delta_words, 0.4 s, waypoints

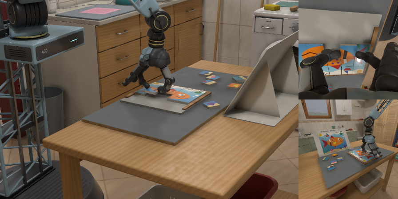R -1 619 1785, -8 100 5, -83 -9 56, 39, tips 0 -32 158, 30 115 165, 0 30 160, -30 114 166. Camera 667, -1 35 94, 100 3 0

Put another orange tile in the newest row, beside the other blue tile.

R right 1 down 12 away 1 tipaway 0 close 3t500501499i500503496m500498499r500501499
